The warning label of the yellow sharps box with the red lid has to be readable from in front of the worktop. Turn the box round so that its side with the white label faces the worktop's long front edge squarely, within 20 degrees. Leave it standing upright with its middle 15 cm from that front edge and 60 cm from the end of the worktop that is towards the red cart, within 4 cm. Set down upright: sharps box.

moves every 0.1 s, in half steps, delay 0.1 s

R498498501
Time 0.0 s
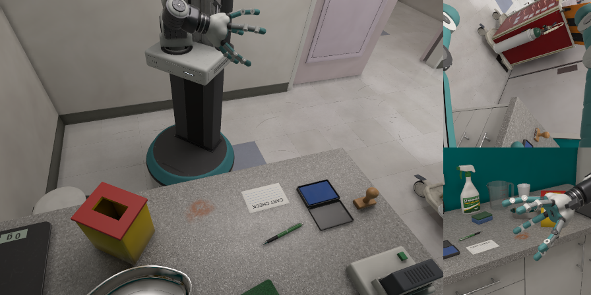C546 R525598471592536516521487403158t500410647i585472647m553573647r447573647l415472647e452529551

Ri502499499l498499499
Ri510497495l490497495
Ri519494489l481494489
Ri518494489l482494489
Ri516495489l484495489
Ri511496491l489496491
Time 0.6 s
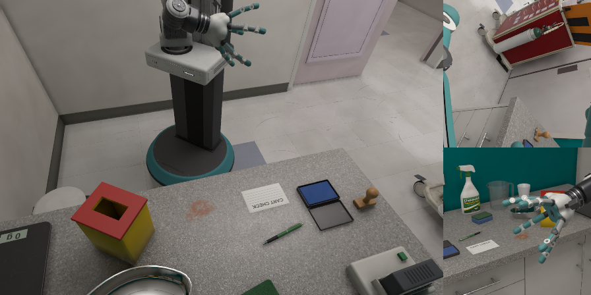C546 R525598471592536516522487403158t500410647i604466637m553573647r447573647l396466637e452529551

Ri507498494l493498494
hold
hold
R492500491503506501500
R481502474507514503500
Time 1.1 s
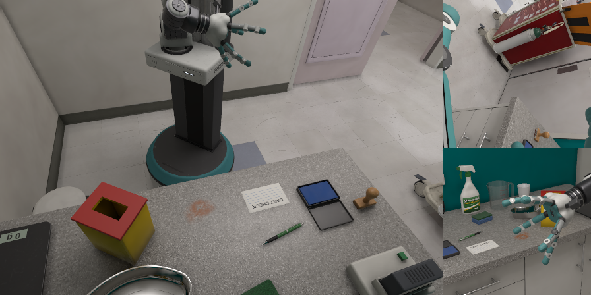C546 R525598471592536515521487403158t500410647i612464629m553573647r447573647l388464629e452529551

R469506453508524505500
R459508438509530506500
R456508433510532508500
R457508430510534508500
R457508430509536506500
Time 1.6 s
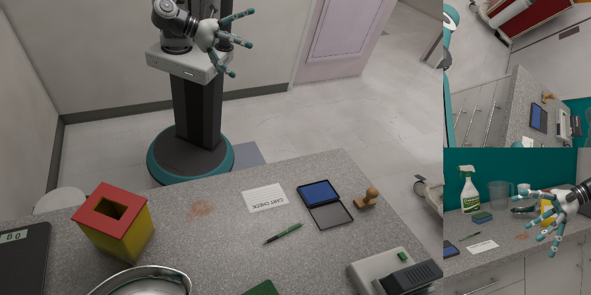C546 R516600455591540496497496400158t500410647i612464629m553573647r447573647l388464629e453529549

R457508430511536507500
R458508432512534509500
R458508432511534510500
R457506430510534508500
R457508430512536509500
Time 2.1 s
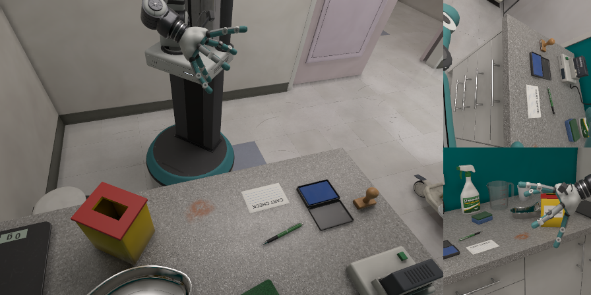C546 R505603435583549472465505406158t500410647i612464629m553573647r447573647l388464629e453529545

R458508432511536510500
R458506432511536510500
R458508432512536512500
R460506431511534510500
R461506430511534510500
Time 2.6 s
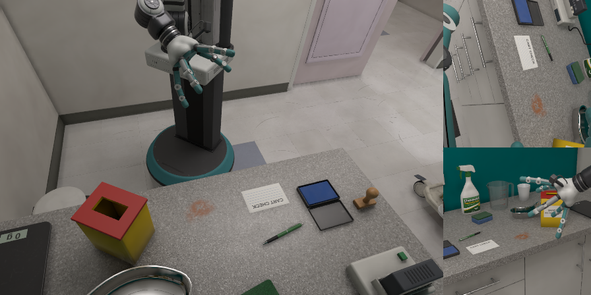C546 R493606414565560454436511424158t500410647i612464629m553573647r447573647l388464629e453529538

R460508431509536511500
R460508431508536509500
R460508431507536507500
R460508431504536507500
R461508433503536505500
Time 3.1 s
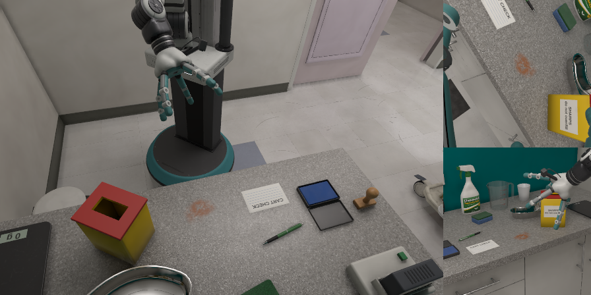C546 R481609394542569441414510450158t500410647i612464629m553573647r447573647l388464629e453530528

R461508433502534503500
R460508431501534502500
R457508430503534501500
R457508430503532498500
R457508430505532497500
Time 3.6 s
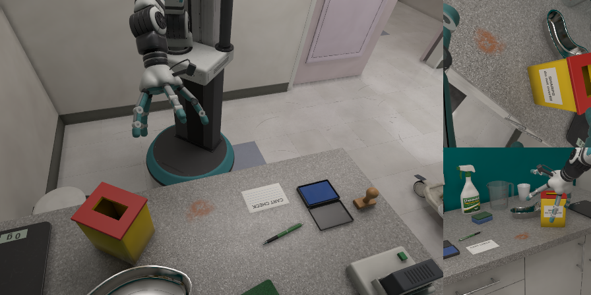C546 R470612373521572434402510480158t500410647i612464629m553573647r447573647l388464629e454534514

R455508431508530497500
R457506430511530498500
R457506430512532500500
R459508429511532503500
R459508429511532507500
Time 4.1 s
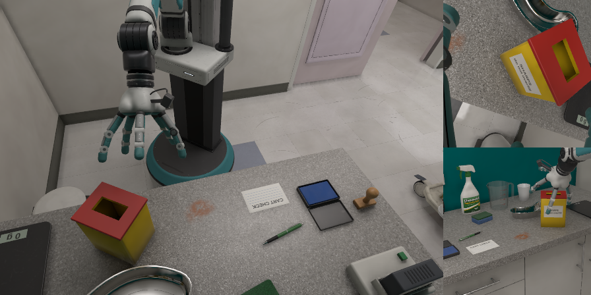C546 R458615353503578438401512510158t500410647i612464629m553573647r447573647l388464629e454544495

R467506438509532511500
R476504449505530516500
R486500469501522513500
R495498491500510507500
hold
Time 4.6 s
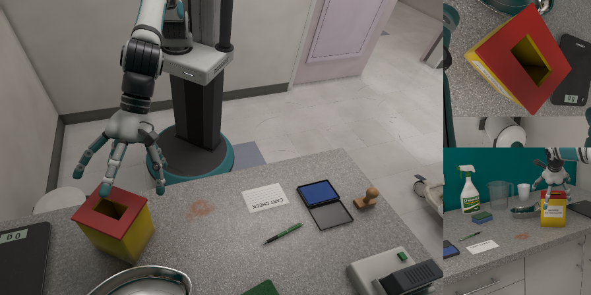C546 R450617339480581445406500535158t500410647i612464629m553573647r447573647l388464629e457561476

hold
hold
hold
hold
R499496506
hold
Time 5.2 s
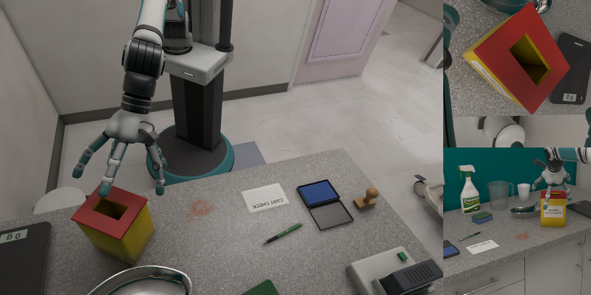C546 R450617340479581445406500535158t500410647i612464629m553573647r447573647l388464629e457562476

hold
R499496503
hold
R496502500
R485522491498500501500
R475544478496500500500
R473558467496498500500
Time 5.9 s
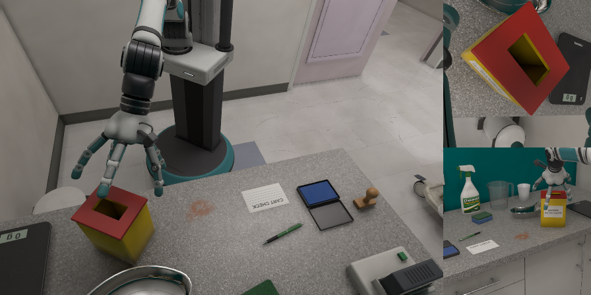C546 R449619339479581445406500535158t500410647i612464629m553573647r447573647l388464629e457563475

R476560465497498502500
R481552469497500502500
R487540475t500502500m499498500r501498500
R492526484t500506500m497496500r503496500
R495516491t500509500m495493500r505493500
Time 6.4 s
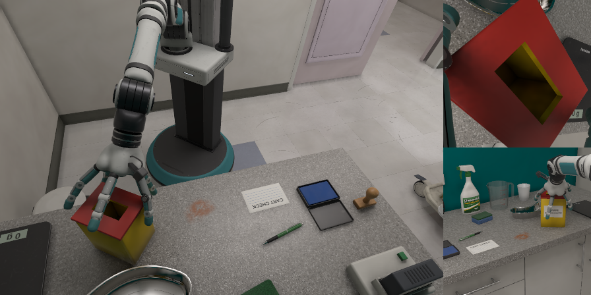C546 R443634329479579443406500534158t500411647i612464629m552572647r448572647l388464629e455574467

R496506498t500510500m494492500r506492500
Rt500509500m494492500r506492500
Rt500507500m494492500r506492500
Rm501501500r506492500
Rt500499501i499500501m498497501r501498501l501500501
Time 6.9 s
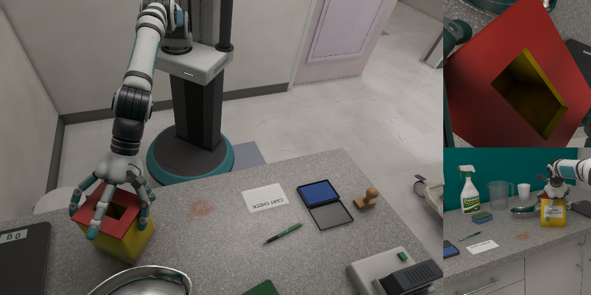C546 R442636327479579443406500534134t500425647i612464629m544561647r456560647l388464629e454577466

Rt500505503i495502504m495492502r503495502l505502504
R499494503t500512503i494502505m491488502r506491502l506502505
R499484503i494502505m493490501r506490501l506502505
R499468503t500514500i494502505m492486500r508486500l506502505
R499438503i494502505m493485500l506502505
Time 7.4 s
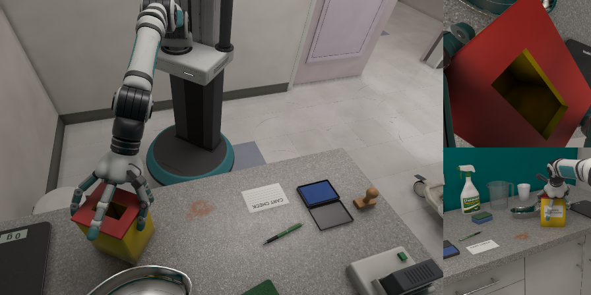C546 R443636327479579443406500534130t500427649i607465634m542560648r458559648l393465634e454578465

R499424506i494502504l506502504
R499448506i494502504m495487500r507487500l506502504
Ri493502504r506487500l507502504
Ri493502504l507502504
Ri493502504m496487501r505487500l507502504
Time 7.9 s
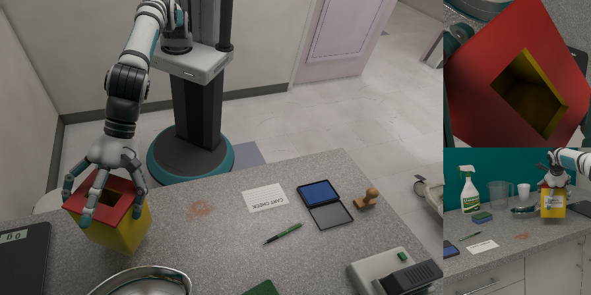C546 R443624328479579443406500534128t500427647i598468640m541558647r459558647l402468640e454577466

Ri494502503l506502503
hold
R499494506
Ri498500501r504486501l502500501
hold
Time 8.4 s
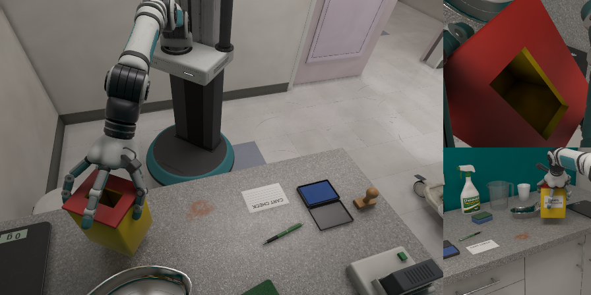C546 R443624327479579443406500534128t500426647i590471644m541558647r459558647l410471644e454577466

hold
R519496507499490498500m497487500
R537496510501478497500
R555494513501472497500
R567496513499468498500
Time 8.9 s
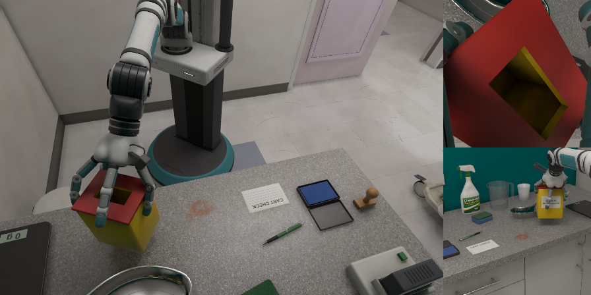C546 R448623328486579441403501524128t500426647i589471645m541557647r458557647l411471645e455574468

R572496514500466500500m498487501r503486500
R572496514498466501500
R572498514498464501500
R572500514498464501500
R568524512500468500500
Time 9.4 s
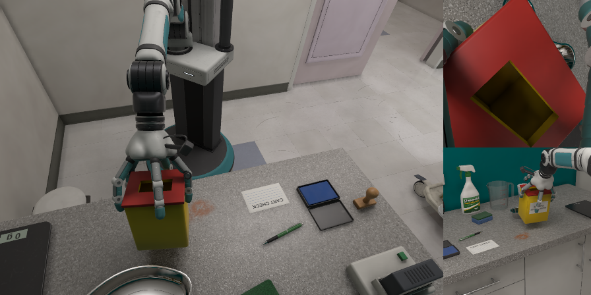C546 R469624331505579439400500492127t500425647i589471645m540556648r459556647l411471645e458568472

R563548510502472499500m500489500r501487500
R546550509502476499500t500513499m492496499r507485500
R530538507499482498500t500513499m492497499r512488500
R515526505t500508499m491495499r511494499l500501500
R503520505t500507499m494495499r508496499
